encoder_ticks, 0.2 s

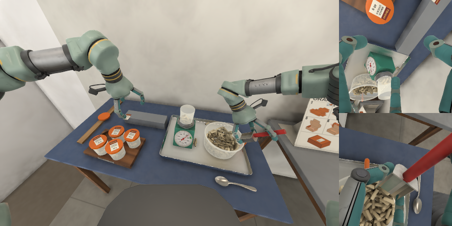R joints 116 36 -134 97 -125 128 33, 445 -387 964, -32 -59 -74, -87 49 -2, 89, tips 0 -11 147, 68 41 144, -54 42 145. L joints 113 41 -95 107 -116 104 80, 516 177 1070, 26 -5 -96, 67 73 15, 96, tips 0 56 147, 49 -28 147, -48 -28 147. Torso joints 325. Base. Head 0 40. Camera 111 -1 1369, 76 0 -65, 0 -100 0
3368,2452,523,3151,621,3506,2427,89,0,-11,147,68,41,144,-54,42,145,3338,2509,972,3264,733,3236,2957,96,0,56,147,49,-28,147,-48,-28,147,325,0,0,2048,2048,2504

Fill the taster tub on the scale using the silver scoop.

3283,2425,545,3105,615,3471,2469,74,0,12,133,66,31,146,-48,21,147,3338,2509,971,3263,733,3236,2956,97,0,56,147,48,-28,147,-48,-27,147,325,0,0,2048,2049,2504
